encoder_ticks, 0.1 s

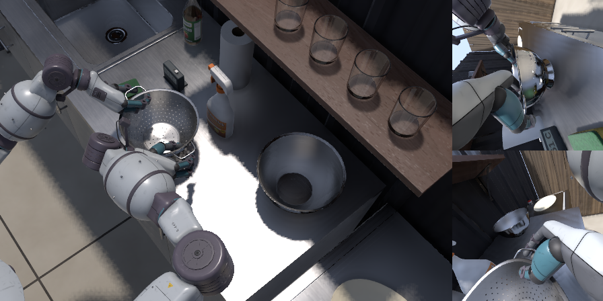R joints 129 -2 -103 96 -130 115 17, 750 190 120, 82 15 -55, 12 -99 -9, 27, tips 22 29 153, 30 76 154, 6 77 153. L joints 52 49 10 108 84 -72 -93, 758 441 126, 84 3 -55, -4 100 0, 31, tips 23 -32 153, 30 -84 155, 6 -83 155. Torso joints 385. Camera 357 -415 1388, 34 37 -87, 78 -62 4
3519,2025,878,3145,564,3355,2242,27,22,29,153,30,76,154,6,77,153,2638,2601,2166,3277,3000,1232,995,31,23,-32,153,30,-84,155,6,-83,155,385

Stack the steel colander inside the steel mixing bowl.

3584,2042,877,3192,629,3352,2260,11,22,36,152,30,75,153,6,78,154,2655,2623,2173,3322,2992,1217,1061,16,22,-42,150,30,-70,151,7,-75,152,384
